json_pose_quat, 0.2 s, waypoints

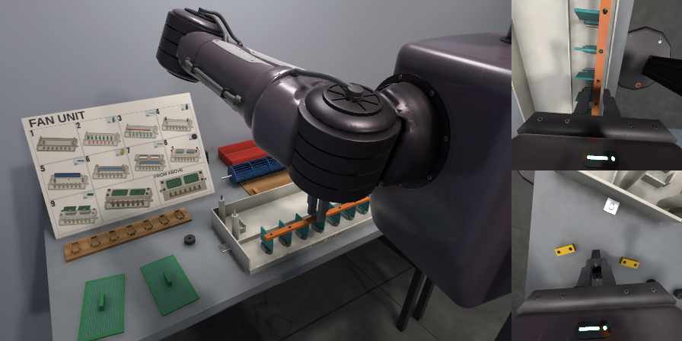R 512 -278 37, 0 0 -100, 80 60 0, 15. L 362 57 71, -1 0 -100, -98 -17 1, 24. Base. Camera -198 417 569, 81 -30 -51, -34 -94 1
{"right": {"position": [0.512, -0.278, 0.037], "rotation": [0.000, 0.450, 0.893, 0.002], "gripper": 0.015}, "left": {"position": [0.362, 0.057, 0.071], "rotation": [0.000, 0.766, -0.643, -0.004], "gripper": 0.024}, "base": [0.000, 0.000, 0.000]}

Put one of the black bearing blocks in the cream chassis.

{"right": {"position": [0.511, -0.278, 0.074], "rotation": [0.000, 0.450, 0.893, 0.001], "gripper": 0.000}, "left": {"position": [0.362, 0.058, 0.106]}}
